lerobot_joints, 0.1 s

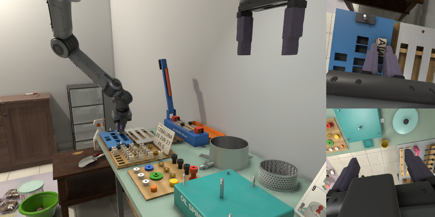R joints -27 118 4 127 -55 5 137, 339 -412 460, 0 0 -100, 0 -100 0, 94. L joints -4 40 -39 74 -12 -64 -38, 277 464 60, 1 50 -87, 100 -1 0, 16. Torso joints 733. Base. Camera -26 -740 455, 41 88 -23, 90 -43 -2
{"right_j1.pos": -27.1, "right_j2.pos": 118.2, "right_j3.pos": 3.9, "right_j4.pos": 127.1, "right_j5.pos": -54.8, "right_j6.pos": 5.4, "right_j7.pos": 136.6, "right_grip.pos": 100, "left_j1.pos": -4.4, "left_j2.pos": 39.9, "left_j3.pos": -39.0, "left_j4.pos": 73.9, "left_j5.pos": -11.6, "left_j6.pos": -64.1, "left_j7.pos": -37.7, "left_grip.pos": 17, "t1.pos": 733.1, "forward.pos": 0.0, "left.pos": 0.0, "turn_left.pos": 0.0}

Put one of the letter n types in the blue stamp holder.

{"right_j1.pos": -27.1, "right_j2.pos": 118.2, "right_j3.pos": 3.9, "right_j4.pos": 127.1, "right_j5.pos": -54.8, "right_j6.pos": 5.4, "right_j7.pos": 136.6, "right_grip.pos": 100, "left_j1.pos": -4.3, "left_j2.pos": 39.9, "left_j3.pos": -39.1, "left_j4.pos": 73.9, "left_j5.pos": -11.5, "left_j6.pos": -64.0, "left_j7.pos": -37.7, "left_grip.pos": 29, "t1.pos": 733.1, "forward.pos": -0.1, "left.pos": 0.2, "turn_left.pos": 0.0}
